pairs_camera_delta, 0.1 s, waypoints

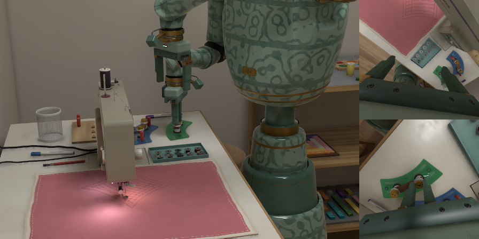R -9 -1 1964, 2 94 33, -30 32 -90, 18. L -19 -107 1662, 2 94 33, -63 -24 74, 110. Base. Camera 696, -2 -94 -33

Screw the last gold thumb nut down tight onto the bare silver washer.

R: position x=+1 y=+5 z=+3 rotation rx=+1.0 ry=+39.3 rz=+13.8 grip=-10 | L: position x=-1 y=+0 z=+0 rotation rx=+0.0 ry=+0.0 rz=+0.1 | base forward=+0 left=+0 turn_left=+0.0
